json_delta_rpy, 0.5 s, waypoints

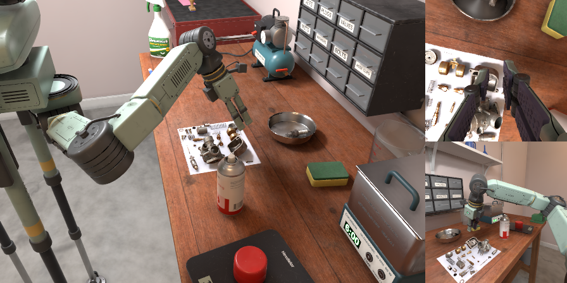R 706 -104 116, 44 -13 -89, 18 -96 23, 20. Camera 440 -883 645, 19 78 -59, 97 -24 -1

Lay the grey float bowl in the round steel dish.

{"arm": {"position": {"x": -35.4, "y": -15.2, "z": -33.9}, "rotation": {"roll": -1.9, "pitch": 1.1, "yaw": 2.5}}}
